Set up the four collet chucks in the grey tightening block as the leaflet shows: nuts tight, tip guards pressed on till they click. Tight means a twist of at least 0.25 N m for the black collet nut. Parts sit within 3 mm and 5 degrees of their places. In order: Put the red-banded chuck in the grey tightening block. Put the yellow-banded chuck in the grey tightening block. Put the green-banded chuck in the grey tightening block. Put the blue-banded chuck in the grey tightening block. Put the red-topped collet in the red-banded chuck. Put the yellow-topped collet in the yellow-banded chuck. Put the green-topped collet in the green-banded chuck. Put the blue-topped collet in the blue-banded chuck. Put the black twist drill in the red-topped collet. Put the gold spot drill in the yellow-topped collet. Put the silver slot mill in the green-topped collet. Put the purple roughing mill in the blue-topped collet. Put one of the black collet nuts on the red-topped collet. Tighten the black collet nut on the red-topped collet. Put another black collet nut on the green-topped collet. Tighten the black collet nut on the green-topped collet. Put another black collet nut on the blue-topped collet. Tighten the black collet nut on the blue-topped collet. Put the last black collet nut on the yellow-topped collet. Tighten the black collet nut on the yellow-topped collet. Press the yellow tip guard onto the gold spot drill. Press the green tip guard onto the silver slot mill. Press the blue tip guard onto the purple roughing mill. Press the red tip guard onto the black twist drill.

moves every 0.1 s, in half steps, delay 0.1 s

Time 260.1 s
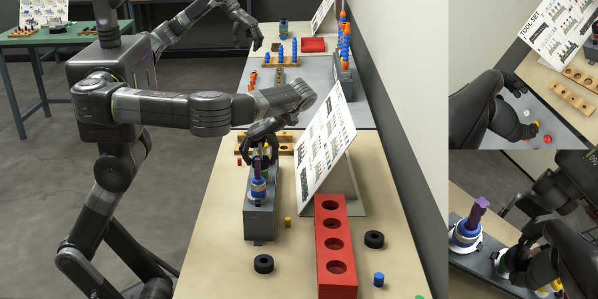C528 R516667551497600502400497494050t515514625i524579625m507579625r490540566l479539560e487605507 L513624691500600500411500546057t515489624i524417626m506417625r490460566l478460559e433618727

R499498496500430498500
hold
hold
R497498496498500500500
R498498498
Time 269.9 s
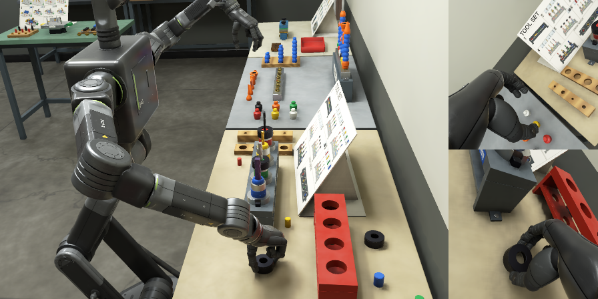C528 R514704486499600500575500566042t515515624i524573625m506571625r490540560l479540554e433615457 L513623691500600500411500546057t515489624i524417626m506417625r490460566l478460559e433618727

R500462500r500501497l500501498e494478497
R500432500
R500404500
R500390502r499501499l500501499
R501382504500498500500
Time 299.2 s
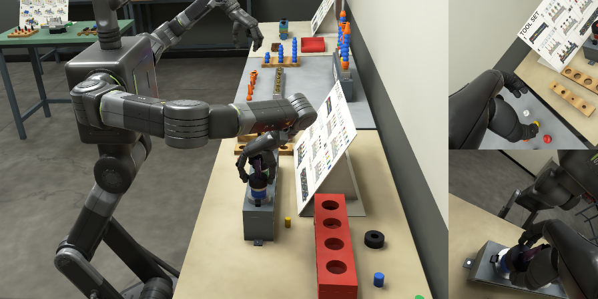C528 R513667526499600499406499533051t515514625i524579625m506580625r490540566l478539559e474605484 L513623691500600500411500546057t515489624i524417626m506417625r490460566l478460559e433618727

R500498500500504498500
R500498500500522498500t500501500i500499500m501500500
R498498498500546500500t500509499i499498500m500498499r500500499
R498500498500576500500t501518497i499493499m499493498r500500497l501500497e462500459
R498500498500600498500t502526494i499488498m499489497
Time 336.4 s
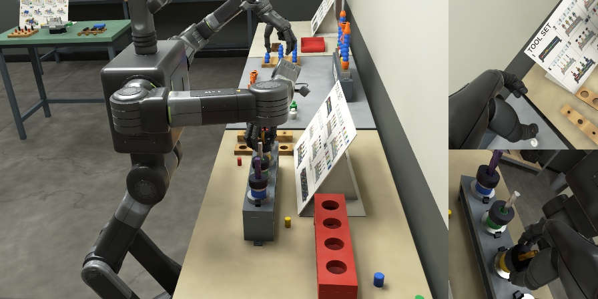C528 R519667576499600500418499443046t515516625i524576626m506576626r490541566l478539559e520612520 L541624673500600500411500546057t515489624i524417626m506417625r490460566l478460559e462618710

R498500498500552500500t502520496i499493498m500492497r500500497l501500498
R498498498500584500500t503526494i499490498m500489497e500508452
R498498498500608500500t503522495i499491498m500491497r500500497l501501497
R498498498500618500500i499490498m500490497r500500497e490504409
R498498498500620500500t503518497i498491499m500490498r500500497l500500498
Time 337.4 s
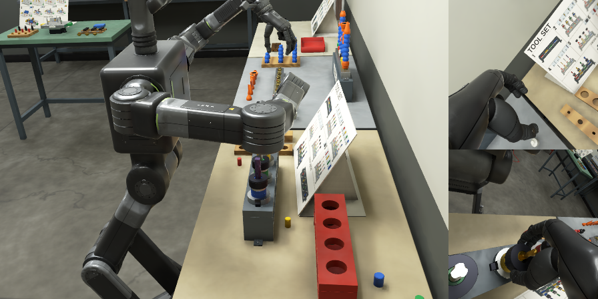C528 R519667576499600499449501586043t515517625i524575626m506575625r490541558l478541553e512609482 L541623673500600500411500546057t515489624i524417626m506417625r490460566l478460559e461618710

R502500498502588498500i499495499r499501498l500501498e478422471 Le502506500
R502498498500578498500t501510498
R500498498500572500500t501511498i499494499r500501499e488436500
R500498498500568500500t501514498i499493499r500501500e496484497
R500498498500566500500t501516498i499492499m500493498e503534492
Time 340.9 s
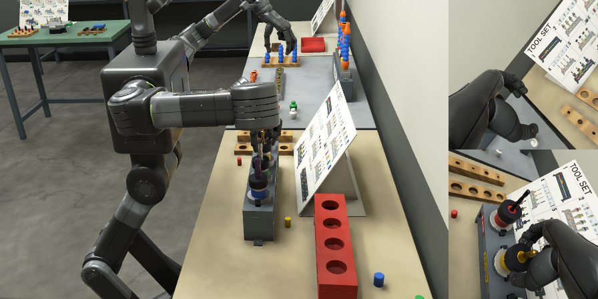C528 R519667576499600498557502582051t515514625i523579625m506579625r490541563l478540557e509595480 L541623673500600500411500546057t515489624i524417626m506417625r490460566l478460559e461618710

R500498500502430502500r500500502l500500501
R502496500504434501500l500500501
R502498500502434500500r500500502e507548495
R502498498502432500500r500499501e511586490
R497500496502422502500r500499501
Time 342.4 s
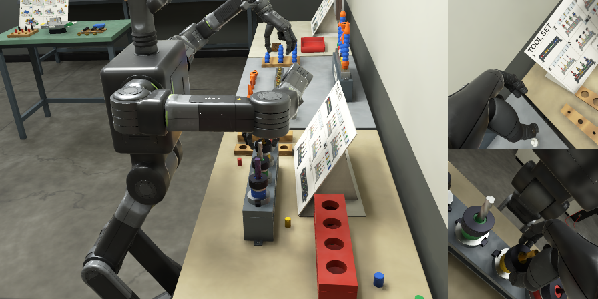C528 R519667576499600501404499473051t515514625i523579625m506579625r490540566l479539560e520613515 L541623673500600500411500546057t515489624i524417626m506417625r490460566l478460559e461618710

R500500498498452498500
Rt500501500
hold
R501498496
Ri500497500m500497500
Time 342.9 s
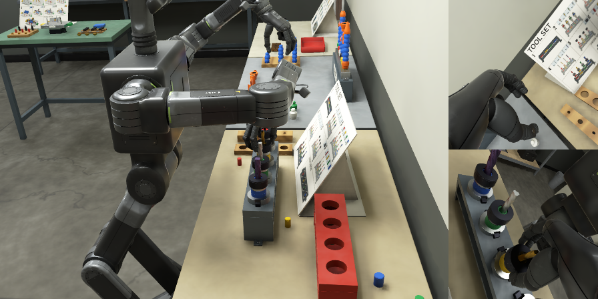C528 R519667576499600500417499445051t515513625i523579625m506579625r490540566l479539560e520612519 L541624673500600500411500546057t515489624i524417626m506417625r490460566l478460559e461618710

Ri500495500m500496500
R500498498500506498500m500496500
R500498498500524498500t500506500i500498500m500499500
R500498498500548500500t501521496i499492498m500493498r500500498l500501498e501504478
R500500498500580500500t503533492i499485497m500486496r500500497l501500497
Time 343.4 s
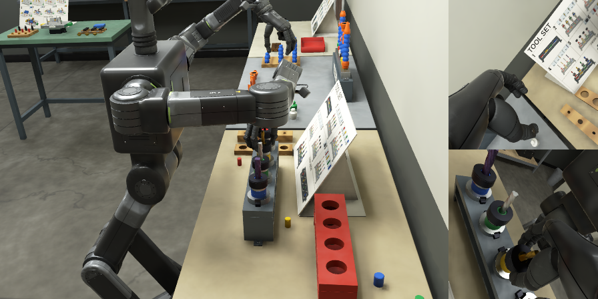C528 R520667576500600500409499459044t514517624i523575625m506576625r490540566l479539559e520612517 L541624673500600500411500546057t515489624i524417626m506417625r490460566l478460559e461618710

R498500498500604500500t503532491i499485497m500485496r500500497l501500497e494510424
R498498498500618500500t503529493i498484497m499484496r500500497l501500497
R498498498500618500500t503524494i498487497m499488497r500500497e483498401
R500500500500620500500t503520496i498490498m499490498r500500497l500500498
R500500500500620498500t503516497i499492499m500492498r500500497l500500498
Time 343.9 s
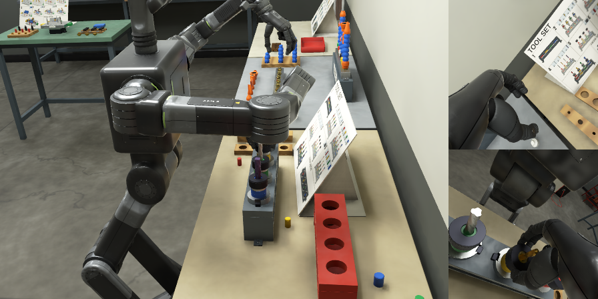C528 R519667576499600499414500551042t515518624i524574625m506575625r490540561l479539555e517613495 L541624673500600500411500546057t515489624i524417626m506417625r490460566l478460559e461618710

R502500500502620498500t502512498i499494499m500494499l500500498e465474404
R502500498502616498500t501510498i499494499m500495499r500501497l500501498
R502498498502600500500t500509498i499495499e471434445
R502500498500584500500t499509499i499494499l500501499
R504500497500574498500t500513498i499492499m500493498r499501499l500501499
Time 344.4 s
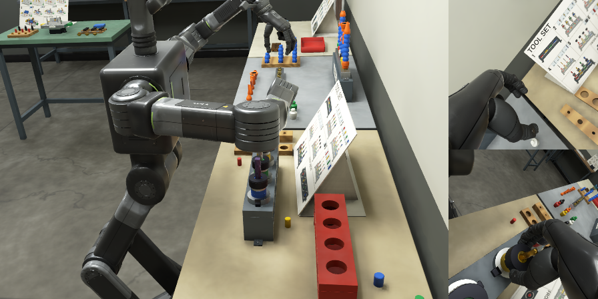C528 R519667576499600500480500598043t516517624i524575625m506576625r490541557l479540552e510602479 L541624673500600500411500546057t515489624i524417626m506417625r490460566l478460559e462619710

R504498497500572498500t500517497i499491499m500491498
R501500496500568500500r500501499l500501499e496472501
R501500496500566500500m500492498r500502499e503526494
R502500498500572500500t500515497m500493498e510568497
R503500496498586498500e518566518
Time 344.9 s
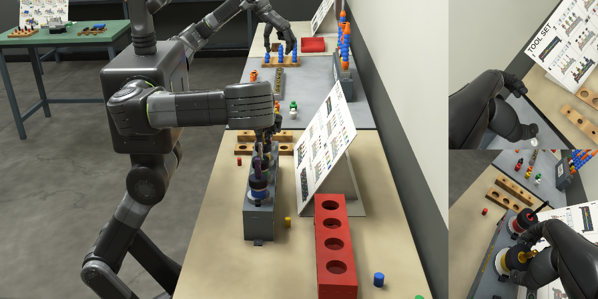C528 R519667576499600500544500590043t515517624i524574625m506575625r490543556l478542551e509600477 L541624673500600500411500546057t515489624i524417626m506417625r490460566l478460559e461618710

R503498496498600498500t501514498i499493499
R504498497498610498500
R504500497500616498500t501513498
R504498497500620500500m500494499e540518618
R503498496498622500500e533502627
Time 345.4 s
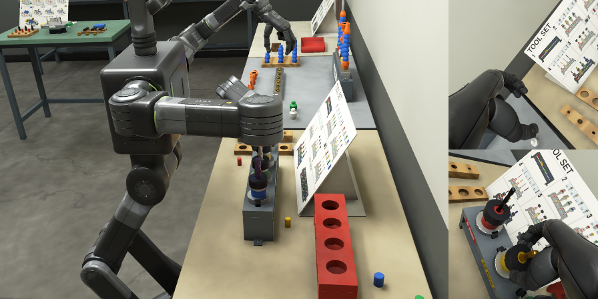C528 R520667576499600501598501520043t515517624i524574625m507575625r490543556l478542551e517609494 L541623673500600500411500546057t515489624i524417626m506417625r490460566l478460559e461618710

R501500496498622500500i499494499e523462630 Le498500500
R501500496496622499500i499495499e512470621
R501498496496620501500t501513498m500495499e507496598
R499498496498616500500e501502581 Le500500500
R499498496498580500500e499492551
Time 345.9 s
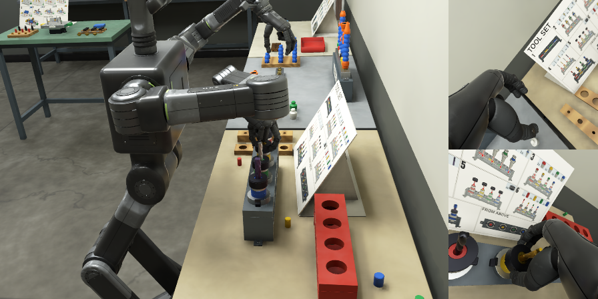C528 R520667576500600500575501434043t515516624i524573625m507574625r490543556l478542551e520606519 L541624674500600500411500546057t515489624i524417626m506417625r490460566l478460559e461618710

R499498496498536500500
hold
hold
Rt502511499i499496499m500496499
R499498496500496502500t500504500i500499500m500499500
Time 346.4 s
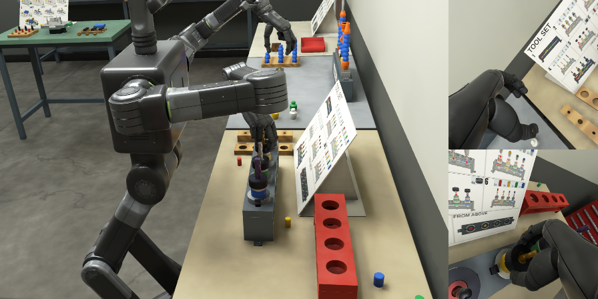C528 R520667576500600500555500417043t515516624i524573625m507575625r490543556l478542551e520605522 L541623673500600500411500546057t515489624i524417626m506417625r490460566l478460559e461618710

R499498496500478502500t499500500i500501500m500501500
R500498498500454502500t500499500i500501500
R500500498500422500500t499499500i500502500m500502500e501490460
R500500498500398500500t499498500i500503500m500503500
R500500498502386500500e492470422
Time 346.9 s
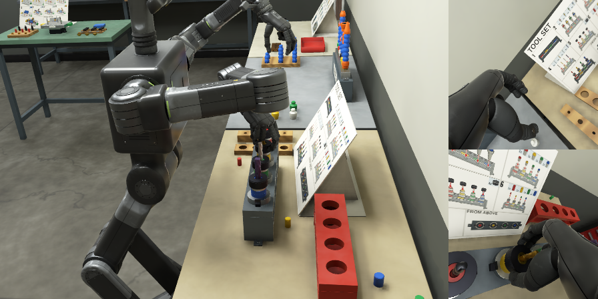C528 R520667576499600500583500444048t515513625i524576625m507576625r490543556l478542551e520603514 L541624673500600500411500546057t515489624i524417626m506417625r490460566l478460559e462618710

R500496498502382502500e485474403
R500498498502382502500
R498500498502380500500t500501500i500502500m500501500r500499504l500499503
R498498500502382500500t500502500e463488392
R498498500502386502500r500498507l501498506
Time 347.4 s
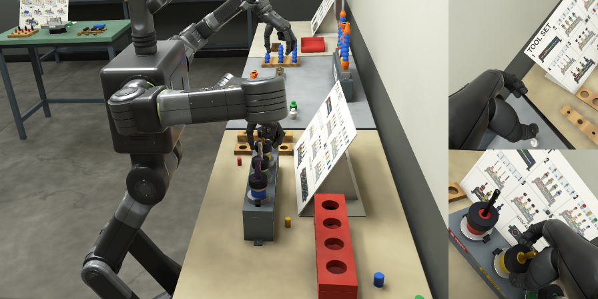C528 R520667576499600499587501549051t514513625i524579625m507579625r490542559l478541553e514598488 L541624673500600500411500546057t515489624i524417626m506417625r490460566l478460559e461618710

R500498500502398502500
R500498500502412502500r500501503l500500503
R500498498502420502500r500500502l500500502e484464484
R502496498502428502500
R504496499504434501500
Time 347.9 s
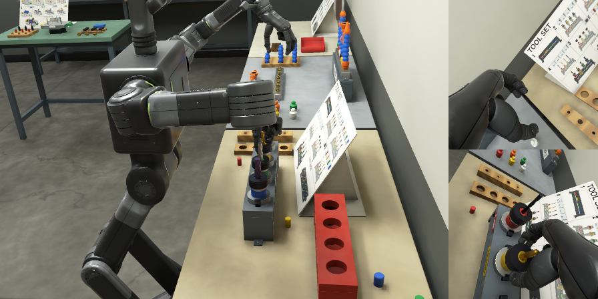C528 R519667576500600498534502594051t514514625i524579625m507579625r490541564l478540558e508592479 L541624673500600500411500546057t515489624i524417626m506417625r490460566l478460559e461618710

R502498500502438502500t501500500r500499501l501500501e507550495
R500498500502434500500e513598492
R498498498502420500500r500500501e514624502 Le502506500
R499498496502406502500
R497502496500394502500
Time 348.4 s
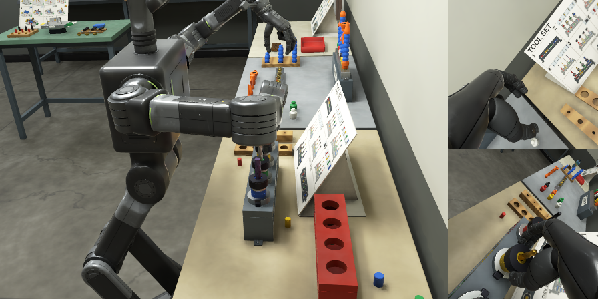C528 R520667576499600499467500594051t515514625i524579625m507579625r490540566l479539559e511611480 L541624673500600500411500546057t515489624i524417626m506417625r490460566l478460559e461619710

R498496500500386500500
R498498500500380500500
R498498498500380500500e532508607
R499498496500380500500e526484605
R499498496500380500500e520474606
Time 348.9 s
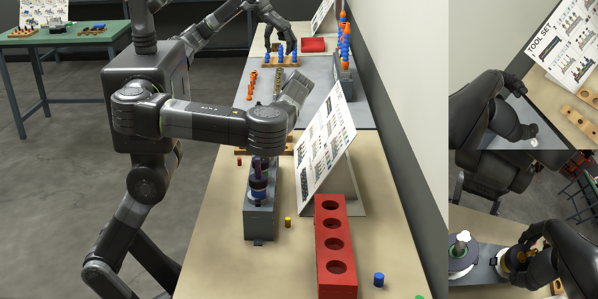C528 R519667576499600500406499534051t515514625i524579625m507579625r490540566l479539559e519617501 L541624674500600500411500546057t515489624i524417626m506417625r490460566l478460559e462618710

R499498496500380498500
R500500498500380498500e506480594
R502500498499380496500
R502498498497380496500e500470573
R501500496497382496500e497458557 Le498502500
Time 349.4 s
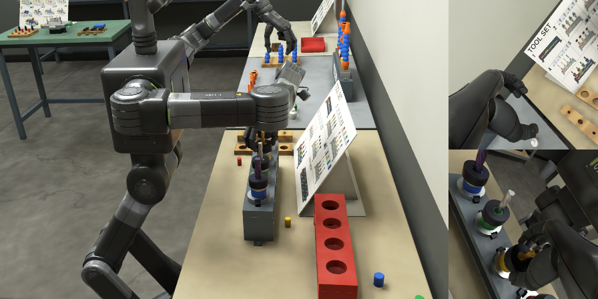C528 R519667576498600501422499438051t515514625i524579625m507579625r490540566l479539559e520612522 L541624673500600500411500546057t515489624i524417626m506417625r490460566l478460559e462619710

R501498496497386496500e496452543
R501494496500418498500
R499500496500460500500
hold
hold
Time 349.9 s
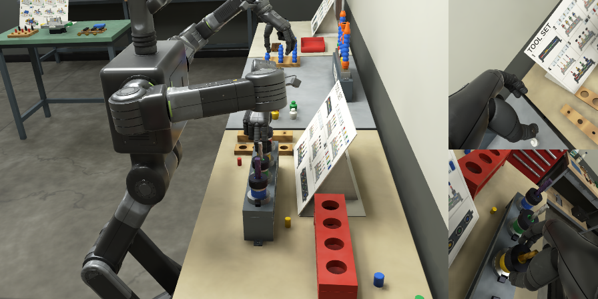C528 R520667576499600500478500403051t515513625i524579625m507579625r490540566l479539559e520605526 L541624673500600500411500546057t515489624i524417626m506417625r490460566l478460559e462618710

Rt500501500
Ri500495500m500495500
R498500500
R498500500500510500500i500495500m500495500
R498500500500530500500i500495500m499500500e497502506
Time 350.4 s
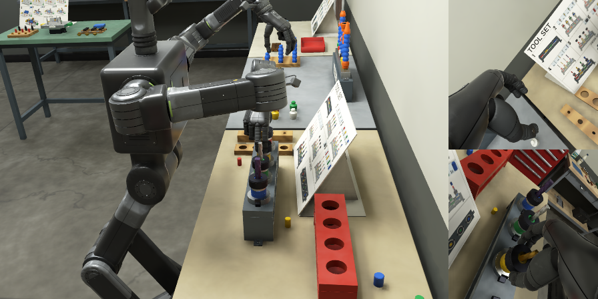C528 R520667576499600500476499403047t515514625i524575625m507576625r490540566l479539559e520606527 L541624673500600500411500546057t515489624i524417626m506417625r490460566l478460559e462618710

R498498500500556500500t500512498i499494499m499494498r500500499l500500499
R498498500500586500500t502527494i498488497m499487496r500500497l500500497
R498500500500610500500t503539488i497481495m500481493e503520465
R498498498500620500500i497480494r500500497l501500497
R496498499500620498500t503538488i497478494m499479493r500500497e501514433
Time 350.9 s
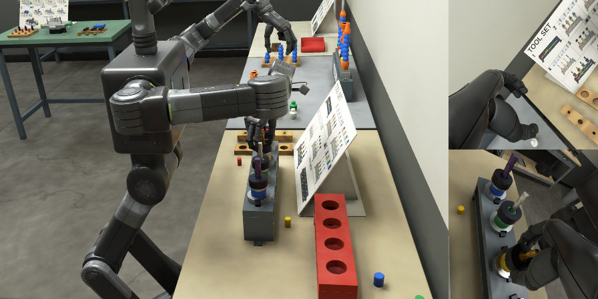C528 R520667576499600500416499445041t515518624i524574625m506575625r490540563l479539556e520609520 L541624673500600500411500546057t515489624i524417626m506417625r490460566l478460559e462618710

R496498501500622500500m499479493r500500497l500500498
R498498500500622500500t502533491i498482496m500482495r500500497l500500498e492508406
R500500500500622500500t502527493i498486497m500486496r500500497l500500498e487502405
R500500500500622500500t502528493i498485497m500485496l500501498
R500500500500622500500t502530492i498484496m499484495r500501498l500501498e472484399
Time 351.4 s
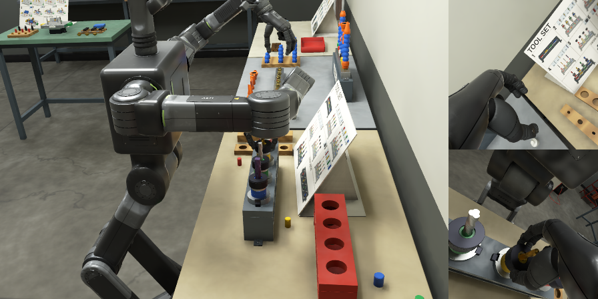C528 R519667576499600499411500545041t516517624i524573625m506574625r490540558l479540553e518611497 L541624673500600500411500546057t515489624i524417626m506417625r490460566l478460559e462619710

R502500500500620498500
R502500500500620498500t501526494i498486497m500487496r500501498l500501499e465450418
R502500500502610498500t501527493m500486496r499501499l500501499e469426448
R502498500502586500500r499501499e477414477
R502498500502566500500r500502499
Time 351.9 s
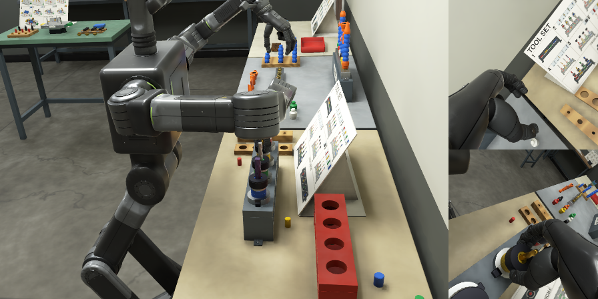C528 R519667576499600499483501599041t515517624i525573625m506574625r490542556l478542551e510597481 L541623673500600500411500546057t515489624i524417626m506417625r490460566l478460559e461618710

R504500499500554500500t502527494m500487496
R504498499500552498500t501520496i498490498m500490497
R502500498500552500500t501524495i498489498m500489497
R500500498500552500500t501527493i497487497m499487496e494470515
R500500498500552500500t501526494i498488497m499488497r499500500e505526489
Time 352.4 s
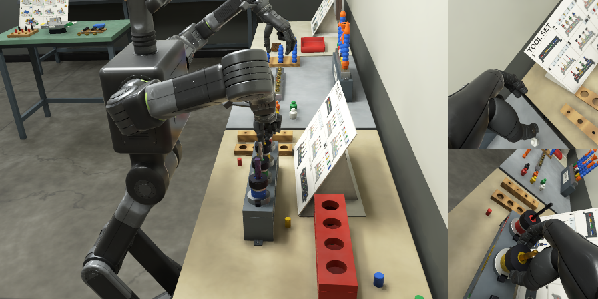C528 R519667577499600500532501595042t514517624i524572625m506574625r490543556l478542551e507580485 L541624674500600500411500546057t515489624i524417626m506417625r490460566l478460559e461618710

R501500496500556500500t503530492i498486496m499486495
R503500496500560500500t505533491i498485496m500484495
R504500497500562500500t506533491
R504498497500564498500i497484496
R504498497500564498500t504529493i497486497m499486496e521514540
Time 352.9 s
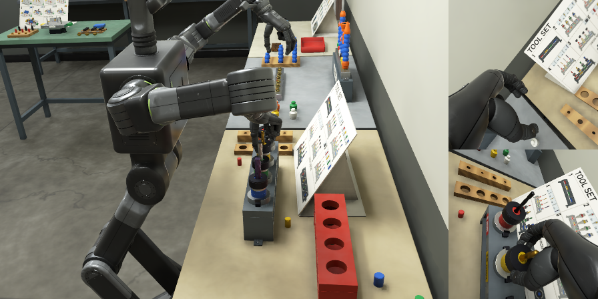C528 R519667577499600500570500571041t514517624i525572625m507574625r490543556l478542551e511591484 L541623673500600500411500546057t515489624i524417626m506417625r490460566l478460559e461618710

R504498497498562500500t504531492i497485497m499485496
R503498496498562500500t505532491m499484495
R503500496500562500500t506531491m499485495
R503500494500562500500t508530492i497487496e518504560
R503500494498560500500t510528493i497488497m499486496
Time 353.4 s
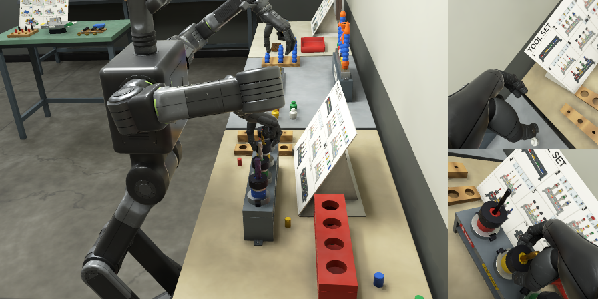C528 R520667577500600501596500528041t510517624i525571625m507574625r490543556l478542551e516593496 L541624674500600500411500546057t515489624i524417626m506417625r490460566l478460559e461618710

R501498496500480500500
Rt512528493
hold
R498500500
Rt503528494
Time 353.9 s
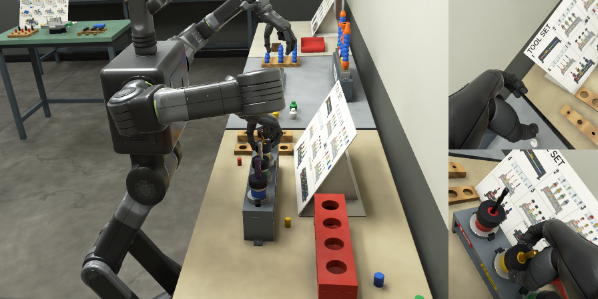C528 R520667576500600501593500537042t517516624i524573625m506573625r490543556l478542551e515593494 L541623673500600500411500546057t515489624i524417626m506417625r490460566l478460559e462618710

R498500500500514500500t503532492i498485496m500486495
R500500500500536500500t504533491i498484496m500485495
R500500498500540500500e512502545
R500498498500526500500i498485496
Rt511532491
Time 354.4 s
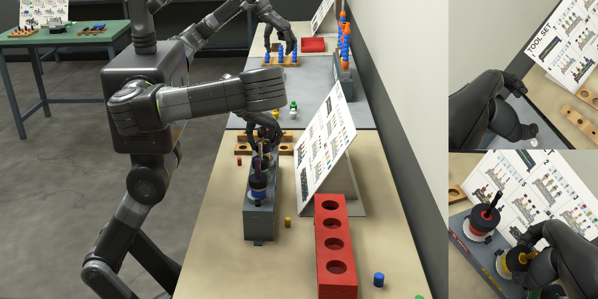C528 R520667577500600501598500518041t510517624i525572625m506574625r490543556l478542551e517594499 L541624674500600500411500546057t515489624i524417626m506417625r490460566l478460559e461618710

hold
Rt513531492i497487497
hold
Rt513530492m500485495
Rt507516498i498493499m500492498
Rt499500500i500499500m500499500
R500494498t500499500i500501500m500501500
R500486498t500499500i500502500m500502500
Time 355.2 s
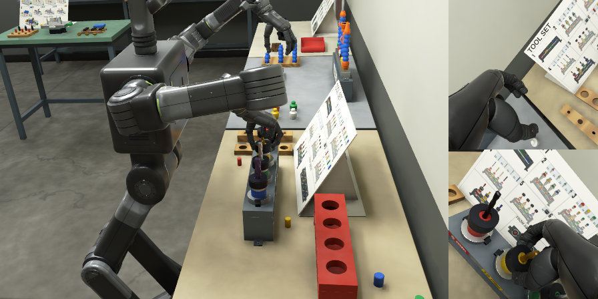C528 R520667577500600501599500517044t510515624i526572626m506575626r490543556l478542551e517594499 L541624673500600500411500546057t515489624i524417626m506417625r490460566l478460559e461618710

R500476498t501499500i500502500m500502500
R499468496t500498500i500502500m500502500
R499460496t502494500i499508500m500507500r500499504l500499503
R499450496t503495500
R507442491500494500500t503498500i499506500r501497504l501498506
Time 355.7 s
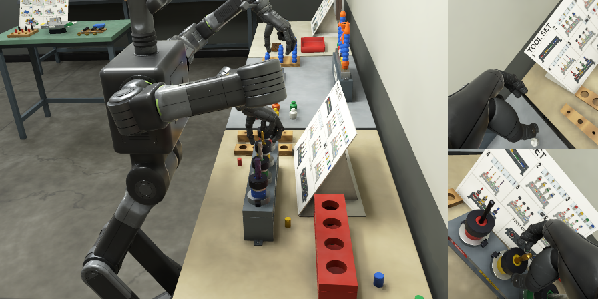C528 R520659576500600501599500516057t512510624i525581626m506582626r490542559l478541553e515589498 L541624673500600500411500546057t515489624i524417626m506417625r490460566l478460559e461618710

R517438478500486500500t502501500i499502500r500499505
R527452462500476502500t502501500r500499505l500500503e468480424
R538478449500468502500t501501500m501500500r500501503l500500502e462498414
R543504444500464500500r500500502
R545522442500462500500r500500502
